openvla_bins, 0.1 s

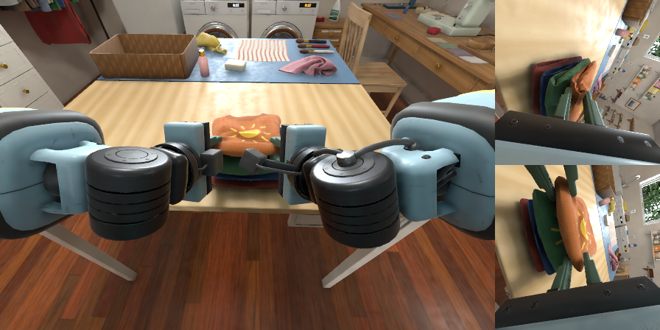R 56 -31 386, -22 -29 93, 0 -95 -30, 22. L -62 -33 387, 24 -27 93, 1 -96 -28, 22. Base. Camera 1171, 0 -67 -75

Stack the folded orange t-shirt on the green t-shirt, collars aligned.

128 130 126 128 128 128 52 127 129 126 126 128 128 51 128 128 128
